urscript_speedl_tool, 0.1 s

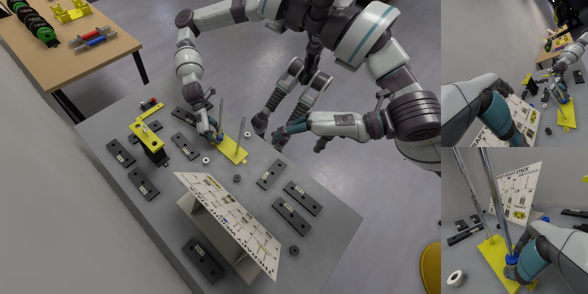R 16 853 541, 62 76 -19, -25 -4 -97, 17, tips 28 29 153, 24 77 154, 9 56 79. L 242 496 305, -30 95 4, 95 30 -11, 119, tips 21 14 152, 30 -130 154, 6 -130 154. Base. Camera 881, 3 87 50, 100 -3 0

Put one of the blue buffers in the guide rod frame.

speedl(in_tool([-0.001, 0.000, 0.005, 0.00, 0.00, 0.00]), a=5) # right
rq_move(252) # right
set_thumb([0.000, 0.000, 0.000]) # right
set_index([0.000, 0.000, 0.000]) # right
set_middle([0.000, 0.000, 0.000]) # right
speedl(in_tool([0.000, 0.000, 0.000, 0.00, 0.00, 0.00]), a=5) # left
rq_move(0) # left
set_thumb([0.000, 0.000, 0.000]) # left
set_index([0.000, 0.000, 0.000]) # left
set_middle([0.000, 0.000, 0.000]) # left
set_base([0.000, 0.000, 0.00])
